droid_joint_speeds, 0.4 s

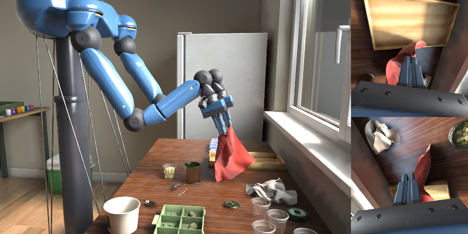R joints -14 24 103 -8 -106 -71, 605 -117 959, 37 -5 -93, -92 14 -38, 2. L joints -18 31 91 -4 -105 -79, 631 52 958, 30 -3 -95, 95 -9 30, 1. Torso joints 656. Base. Camera 619 -1282 1215, -17 97 -17, 98 17 0

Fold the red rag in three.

[0.00, 0.00, 0.01, 0.00, -0.01, 0.00, 0.97, 0.00, 0.00, 0.01, 0.00, -0.01, 0.00, 0.99, 0.091, 0.000, 0.000, 0.000]
